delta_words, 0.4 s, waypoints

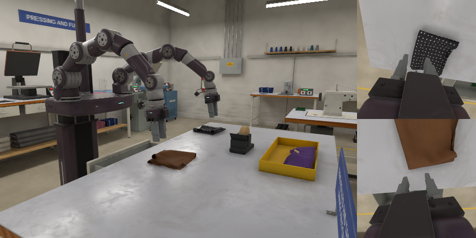R -78 263 988, 8 100 -4, -43 0 -90, 44. L 206 246 1434, 13 99 -4, -52 4 -85, 44. Base. Camera 1195, 0 19 98, 100 0 0

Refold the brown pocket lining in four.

R right 72 up 3 near 22 tipnear 2 ccw 2 tipright 3 L right 0 B500500500
